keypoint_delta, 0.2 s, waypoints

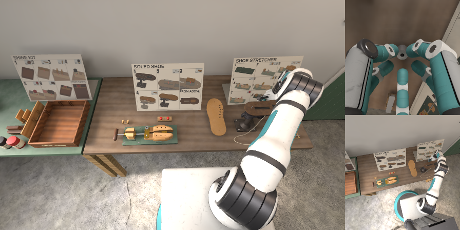R 587 871 613, 0 100 0, 64 0 76, 29, tips 0 -23 147, 21 -7 147, 13 18 147, -13 18 147, -21 -7 147. Base. Camera 917, 0 84 54, 100 0 0

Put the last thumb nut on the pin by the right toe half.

R500519500503501503497501497t500500500i499501500m500500500r500500500l500500500 B500500500
